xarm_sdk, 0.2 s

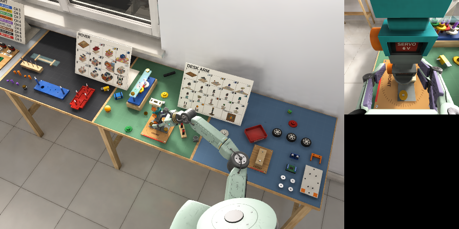R 736 580 105, 0 79 -61, 100 -1 0, 78. Base. Camera -178 27 1669, 51 26 -82, 41 -91 -3
arm.set_servo_cartesian([736.3, 580.1, 104.6, -179.5, -52.4, 89.1])
arm.set_gripper_position(550)
base.move(0.0, 0.0, 0.0)

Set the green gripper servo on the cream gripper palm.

arm.set_servo_cartesian([736.1, 563.6, 116.6, -179.6, -52.2, 89.1])
base.move(0.1, 0.0, 0.0)
